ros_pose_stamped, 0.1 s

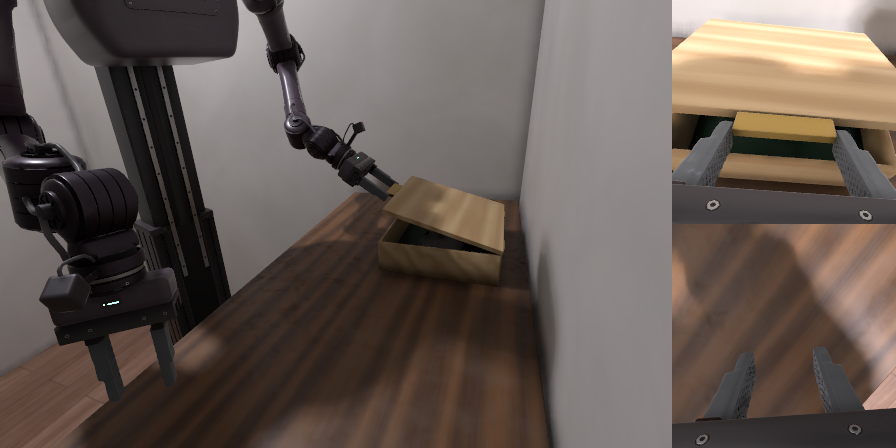R 385 -271 103, 15 -9 -99, -51 -86 0, 46. L 303 363 148, 80 25 -55, 30 -95 0, 80. Base. Camera 773 -336 403, -64 68 -37, 75 66 -8
right_pose: {position: {x: 0.3854, y: -0.2707, z: 0.1030}, orientation: {x: 0.961, y: -0.263, z: 0.083, w: 0.022}}
right_gripper: {position: 0.0458}
left_pose: {position: {x: 0.3026, y: 0.3628, z: 0.1485}, orientation: {x: -0.871, y: -0.133, z: -0.468, w: 0.071}}
left_gripper: {position: 0.0800}
base: {forward: 0.0000, left: 0.0000, turn_left: 0.000}

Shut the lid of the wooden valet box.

right_pose: {position: {x: 0.3856, y: -0.2707, z: 0.1028}, orientation: {x: 0.961, y: -0.263, z: 0.083, w: 0.022}}
left_pose: {position: {x: 0.2949, y: 0.3609, z: 0.1087}, orientation: {x: -0.887, y: -0.132, z: -0.437, w: 0.064}}
left_gripper: {position: 0.0700}
base: {forward: 0.0001, left: -0.0001, turn_left: 0.000}
